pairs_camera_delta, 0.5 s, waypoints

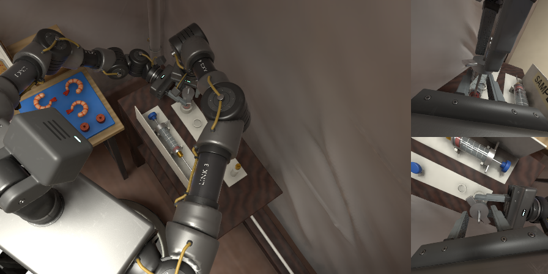R -56 -151 1238, -10 34 93, -95 -31 1, 51. L -60 -132 1286, 82 57 -1, -54 77 -35, 32. Base. Camera 1248, 10 -35 -93

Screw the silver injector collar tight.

R: position x=+1 y=-1 z=-7 rotation rx=+6.2 ry=-21.2 rz=-57.0 | L: position x=+0 y=+0 z=+0 rotation rx=+0.2 ry=-0.1 rz=-0.1 grip=-31 | base forward=+0 left=+0 turn_left=-0.1
